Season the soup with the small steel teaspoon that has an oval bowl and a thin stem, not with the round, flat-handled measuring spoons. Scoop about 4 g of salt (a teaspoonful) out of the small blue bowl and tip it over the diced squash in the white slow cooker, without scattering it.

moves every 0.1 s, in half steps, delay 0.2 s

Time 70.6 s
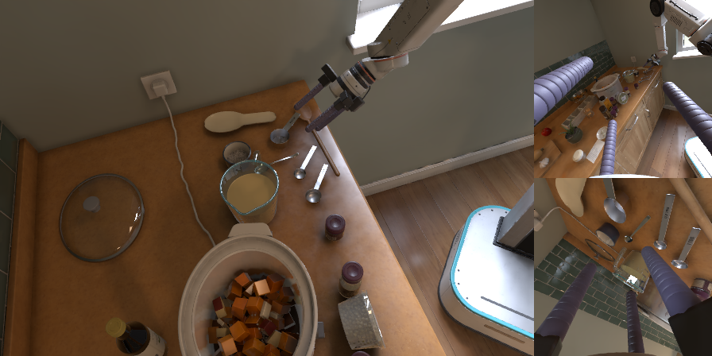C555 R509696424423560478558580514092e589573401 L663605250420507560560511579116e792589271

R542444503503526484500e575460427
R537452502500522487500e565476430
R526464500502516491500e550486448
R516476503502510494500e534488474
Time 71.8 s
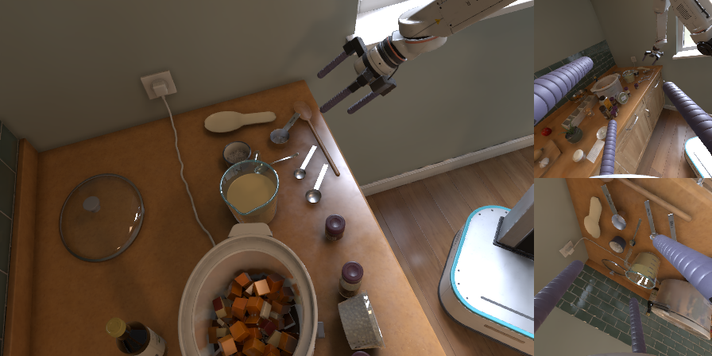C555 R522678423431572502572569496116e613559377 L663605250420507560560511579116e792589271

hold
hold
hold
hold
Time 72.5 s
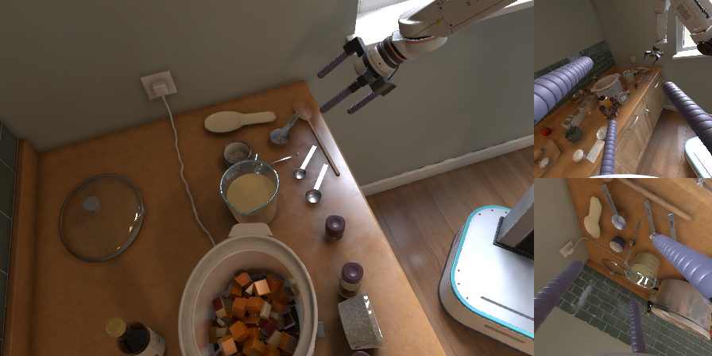C555 R522678423431572502572569496116e613559377 L663605250420507560560511579116e792589271

done
